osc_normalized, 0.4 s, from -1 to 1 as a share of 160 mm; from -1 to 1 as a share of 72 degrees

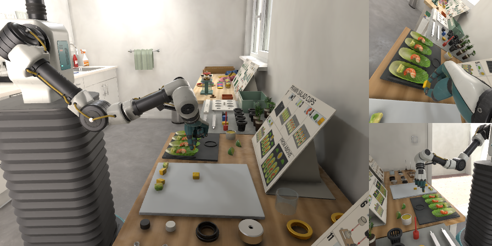R 582 -148 64, 0 0 -100, 39 92 0, 7, tips 15 31 124, 16 60 125, 7 45 63, -10 42 56, -22 42 51. Base. Camera 550 -981 434, 0 95 -32, 100 -1 -2

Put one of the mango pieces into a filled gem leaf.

[0.011, 0.536, -0.049, -0.001, 0.002, 0.150, 1.00, 0.000, 0.000, 0.000, 0.000, 0.000, 0.000, 0.000, 0.000, 0.000, 0.000, 0.000, 0.000, 0.000, 0.000, 0.000, 0.000, 0.000, 0.000]
